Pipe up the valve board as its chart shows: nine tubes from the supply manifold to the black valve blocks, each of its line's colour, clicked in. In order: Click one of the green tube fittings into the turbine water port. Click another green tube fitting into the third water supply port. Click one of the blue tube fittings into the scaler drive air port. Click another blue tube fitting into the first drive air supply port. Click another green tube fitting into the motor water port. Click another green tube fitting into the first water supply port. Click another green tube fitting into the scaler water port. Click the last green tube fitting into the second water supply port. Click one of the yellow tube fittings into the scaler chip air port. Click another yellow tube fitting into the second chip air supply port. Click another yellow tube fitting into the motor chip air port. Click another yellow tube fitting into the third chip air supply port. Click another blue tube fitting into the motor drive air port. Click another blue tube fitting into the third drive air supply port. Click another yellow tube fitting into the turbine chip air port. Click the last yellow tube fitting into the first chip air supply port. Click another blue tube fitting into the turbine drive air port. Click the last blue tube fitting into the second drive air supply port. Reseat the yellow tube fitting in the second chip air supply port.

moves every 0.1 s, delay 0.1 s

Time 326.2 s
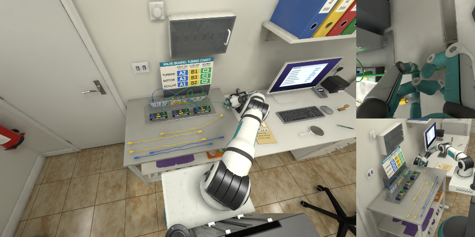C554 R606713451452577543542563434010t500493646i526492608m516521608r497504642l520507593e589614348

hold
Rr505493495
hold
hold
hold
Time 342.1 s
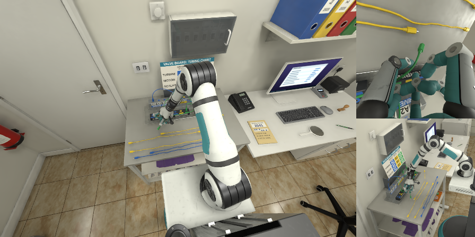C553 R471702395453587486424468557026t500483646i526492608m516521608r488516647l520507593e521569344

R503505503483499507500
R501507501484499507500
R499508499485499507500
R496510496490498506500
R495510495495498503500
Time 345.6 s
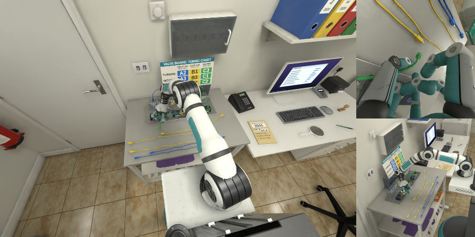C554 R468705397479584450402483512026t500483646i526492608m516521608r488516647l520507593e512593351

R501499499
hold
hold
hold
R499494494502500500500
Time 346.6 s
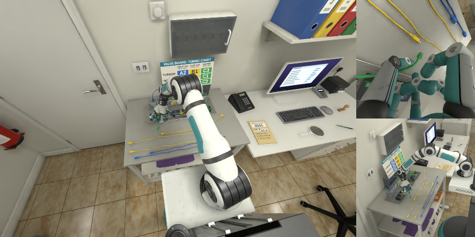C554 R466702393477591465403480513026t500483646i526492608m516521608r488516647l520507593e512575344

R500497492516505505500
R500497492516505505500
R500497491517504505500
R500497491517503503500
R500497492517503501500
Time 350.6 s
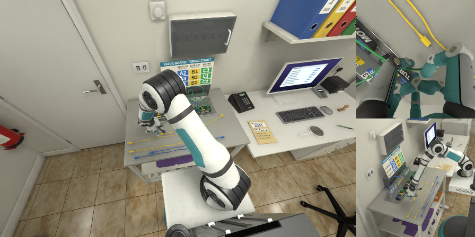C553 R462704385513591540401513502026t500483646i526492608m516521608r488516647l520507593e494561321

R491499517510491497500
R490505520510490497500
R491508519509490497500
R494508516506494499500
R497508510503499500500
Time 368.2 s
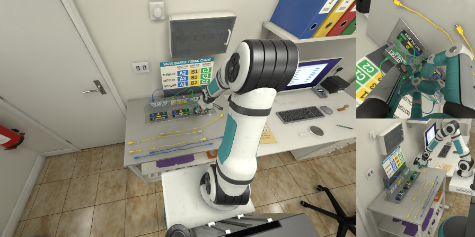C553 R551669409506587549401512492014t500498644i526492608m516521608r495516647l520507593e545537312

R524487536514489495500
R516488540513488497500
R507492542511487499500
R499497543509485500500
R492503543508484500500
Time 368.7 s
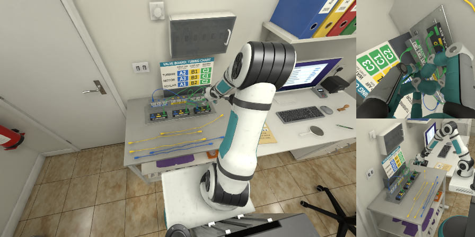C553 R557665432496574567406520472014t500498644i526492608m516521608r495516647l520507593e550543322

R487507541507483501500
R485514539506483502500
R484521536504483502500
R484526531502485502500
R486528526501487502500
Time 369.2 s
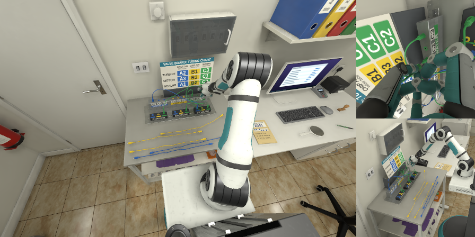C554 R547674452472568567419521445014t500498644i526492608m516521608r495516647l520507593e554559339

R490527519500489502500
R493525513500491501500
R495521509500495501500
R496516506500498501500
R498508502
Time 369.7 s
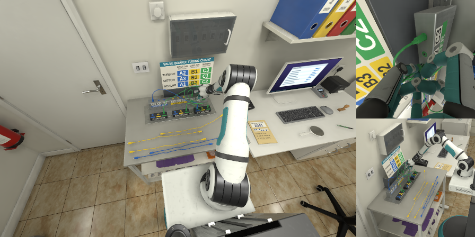C554 R543687459462568562427519435014t500498644i526492608m516521608r495516647l520507593e556571347

hold
hold
hold
R500499500
R503501501501501501500
R508503503501503504500
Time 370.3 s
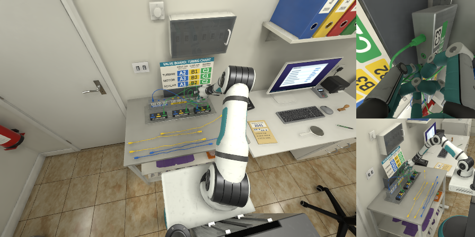C554 R543688460462568562427519434014t500498644i526492608m516521608r495516647l520507593e556574349

R510504504501503505500
R506504503
R503503501
R501502499
R500503498
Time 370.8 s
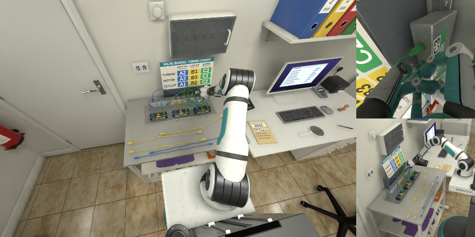C554 R546691462460565564424516437014t500498644i526492608m516521608r495516647l520507593e558577350

R500504499
R500503499
hold
R500501499
hold
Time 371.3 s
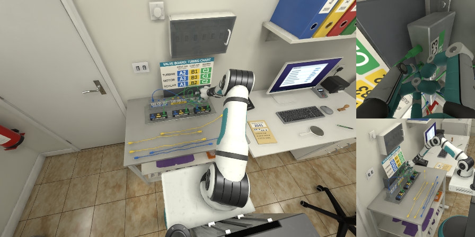C554 R546692462460565564424516437014t500498644i526492608m516521608r495516647l520507593e558578351

hold
R499503498500505500500
R498505497501509499500
R497506496501510498500
R497507496501509497500
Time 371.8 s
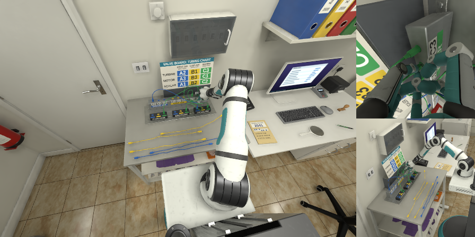C553 R546693462466565568419517444014t500498644i526492608m516521608r494515647l520507593e556577351

R499507498501500497500
R501507499500491497500
R502507500499487498500
R502507500500486499500
R501507500500486499500
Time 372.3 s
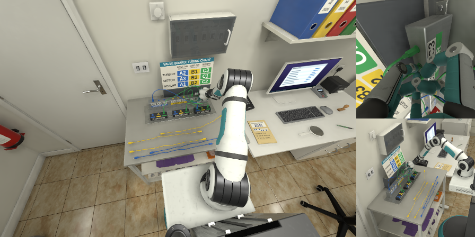C553 R546694462463565566425521437015t500497644i526492608m516521608r492514647l520507593e558580352

R500507499500488499500
R499507498500498499500
R497507497499508499500
R495506497499513499500
R496507497499513499500
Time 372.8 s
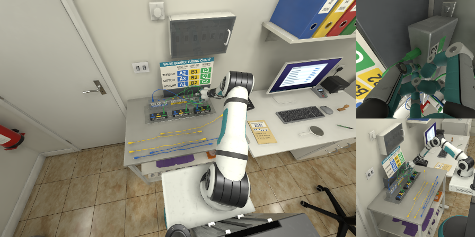C553 R546694462459564565429523433015t500496645i526492608m516521608r490512646l520507593e559580352

R497507497499508499500
hold
hold
hold
R500501499499500501500
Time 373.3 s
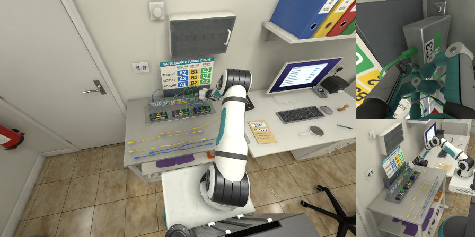C553 R546695461468565569422523442015t500496645i526492608m516521608r491513646l520507593e556578352

R500499499498500502500
R501498499498500502500
R501497499499500502500
hold
hold
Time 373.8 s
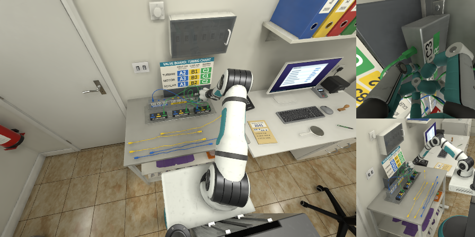C554 R546695461466565568421519442015t500496644i526492608m516521608r492514646l520507593e556578351

hold
R500498499
R499497499
hold
hold
hold
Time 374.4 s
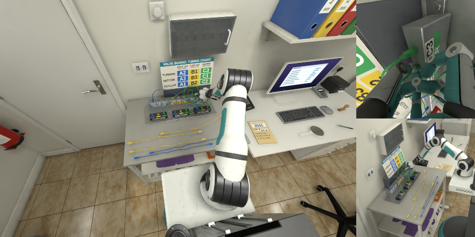C554 R546694461466565568421519442015t500497644i526492608m516521608r494515646l520507593e556578351

Rt500483503r496506500
Rt500485502r495507500
Rt500484503r495507500
Rt500487502r496504501
Rt500493500r499499500
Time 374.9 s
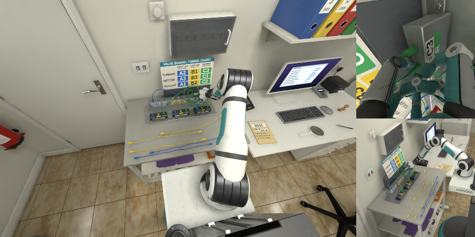C554 R545694461466565568421519441028t500483646i526492608m516521608r489520646l520507593e556578351

Rt500496499r501497500
Rt500503497
Rt500507497
Rt500511497
Rt500512497
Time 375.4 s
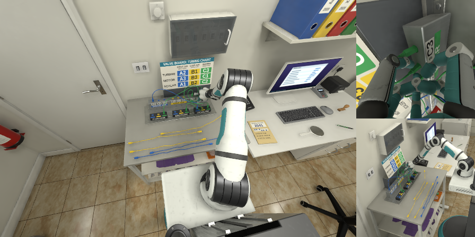C554 R546694461466565568421519442026t500484643i526492608m516521608r490518646l520507593e556578351

Rt500509497
Rt500499501r499499500
Rt500494503
Rt500492503
Rt500495502r499499500
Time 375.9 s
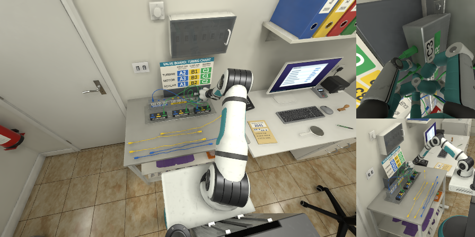C554 R546694461466565568421519441023t500489643i526492608m516521608r489517646l520507593e556578351

R500500499t500497502
Rt500498502
Rt500498502
Rt500498501
Rt500499500
R502496496t500502497
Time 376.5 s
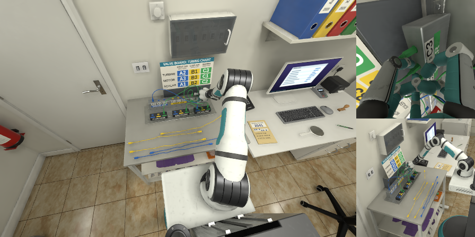C554 R546694461466565568421519441026t500484645i526492608m516521608r488516646l520507593e556578351

R505490491499500498500t500503495
R508485486499497494500t500502498
R509483482500494489500t500499501
R510484482501492486500
R510486483501491484500t500501500
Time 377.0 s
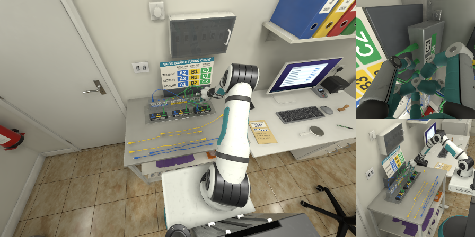C554 R550687454471570566430531436025t500485643i526492608m516521608r488516646l520507593e557568345

R510488484500491484500
R509490484500491485500
R509492484500490485500t500500501
R509493485499490484500t500499501
R509495485499491484500t500498501
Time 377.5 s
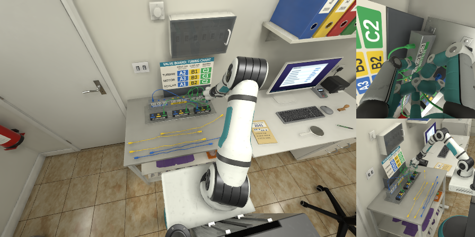C554 R556683446481577562455549425024t500486644i526492608m516521608r488516646l520507593e555560339

R509497484499491485500t500498501
R508498485498491485500t500498502
R508500485498491485500
R508501486498491485500t500499501
R508503486498491485500
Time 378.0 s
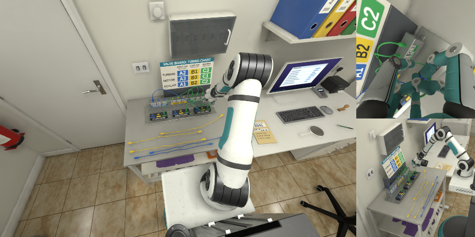C553 R560682439492581558481556419026t500484646i526492608m516521608r488516646l520507593e554556336

R507504487498490485500
R507505487497490485500
R506504489498492487500
R505503490498494491500
R504503492499495493500
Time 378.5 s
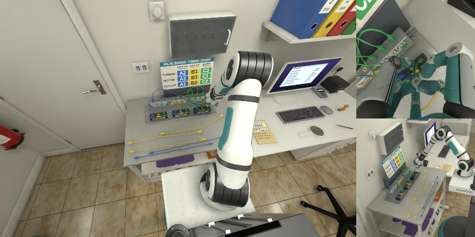C553 R564685433504584555510554417026t500483646i526492608m516521608r488516646l520507593e553554334

R504503494499496493500
R503504493498495492500
R505505490497493489500
R506505488496491487500
R506505488496490486500
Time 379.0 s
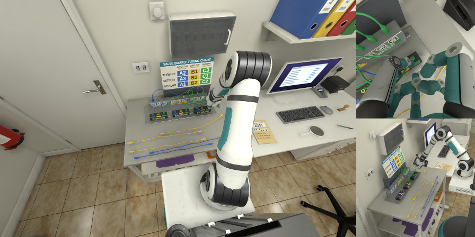C553 R568687429514584553532547417026t500483646i526492608m516521608r488516646l520507593e551554334

R507506488496490485500
R507507488496490485500
R507507488496490486500
R507507488496491486500
R507507488496491486500
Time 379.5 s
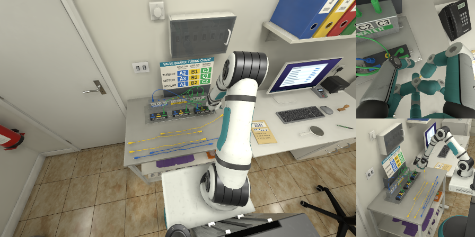C553 R572691423527582550558528423026t500483646i526492608m516521608r488516646l520507593e550554335

R507508488495490486500
R508509487495490486500
R509509488495491486500
R509510489495491485500
R510513489495491485500
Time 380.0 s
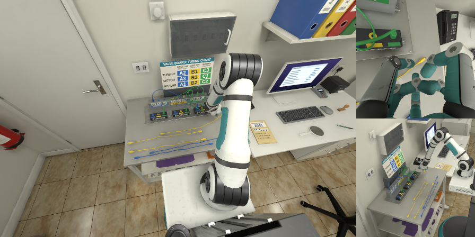C553 R576696417539578549574506433026t500483646i526492608m516521608r488516646l520507593e549557338

R510515490494491486500
R512517493494492486500
R512518496495493487500
R510517500497496492500
R508513502
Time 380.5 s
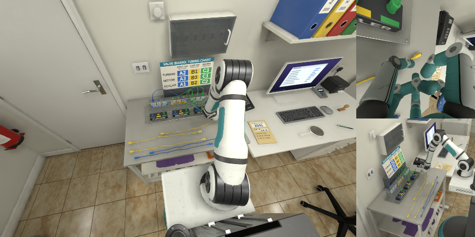C553 R583706414551571549582479446026t500483646i526492608m516521608r488516646l520507593e549567345

R505506501
hold
hold
R507506505
R515513512
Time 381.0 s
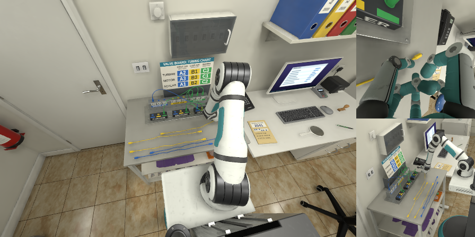C553 R585709416551571549581478446026t500483646i526492608m516521608r488516646l520507593e550570348

R517515514
R516513512
R512511509
R509508507
R506505505
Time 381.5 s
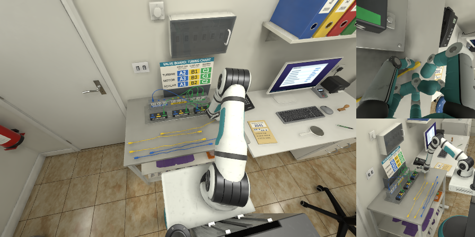C554 R592716422551571548581478446026t500483646i526492608m516521608r488516646l520507593e554577351

R504503503
hold
hold
hold
Rt500513498r507491497
Rr507490496
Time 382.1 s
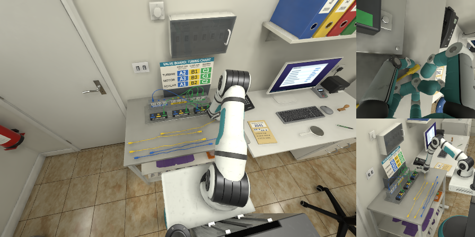C554 R593717423551571549581478446026t500483646i526492608m516521608r488516646l520507593e555579352

Rt500511499r508489496
Rt500508498r507489494
Rt500513492r507488493
Rt500517488
Rt500516489
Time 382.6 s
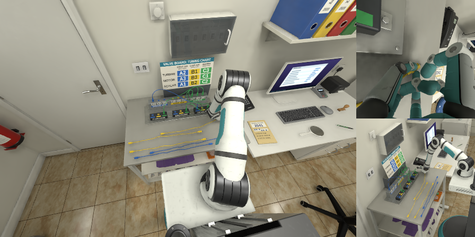C553 R593717423551571549581479446015t500493646i526492608m516521608r493512646l520507593e555579352

Rt500515489
hold
hold
R500491499501501501500
R499483500502503502500
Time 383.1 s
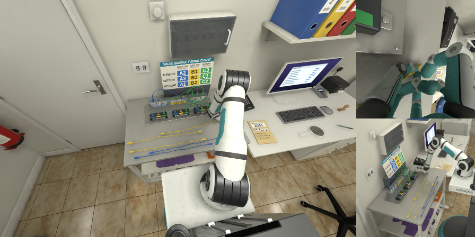C554 R593717423551571549581479446014t500496644i526492608m516521608r494514646l520507593e555578351

R498479500504507506500
R497480500505511510500
R497482500505512512500
R496484500505512513500
R495486500505512513500
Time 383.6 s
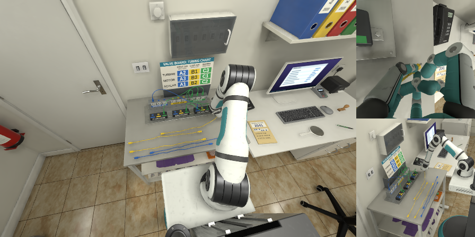C553 R592707424547575546573496432014t500496644i526492608m516521608r494514646l520507593e555569346

R494487500505511513500
R494488500505511513500
R493489500505511513500
R492490500504511513500
R492491500504511513500
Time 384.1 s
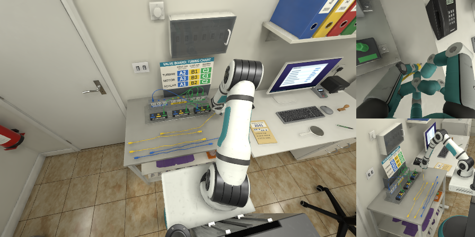C553 R588701424537582544554519418014t500496644i526492608m516521608r494514646l520507593e555563342

R492492500505511513500
R492494499505510513500
R492494500505510513500
R492494500504511513500
R491495499504511513500
